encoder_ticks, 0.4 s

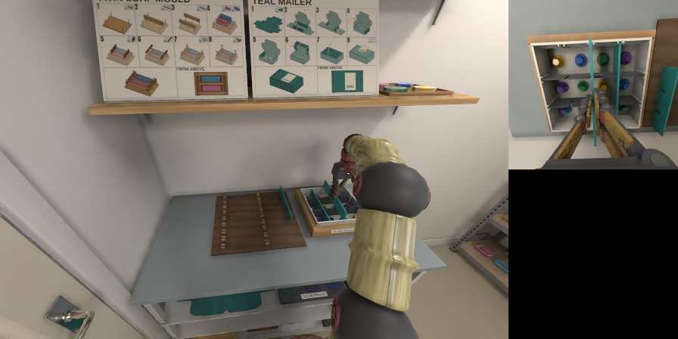R joints 40 19 18 71 2 70 -28, 547 -415 126, 5 -1 -100, 21 98 1, 4. Torso joints 36. Base. Camera 61 159 707, 79 -26 -56, -31 -95 0
2498,2259,2258,2852,2068,2840,1729,4,36,0,0,2048

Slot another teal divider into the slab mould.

2496,2274,2262,2848,2062,2840,1733,0,36,0,0,2048
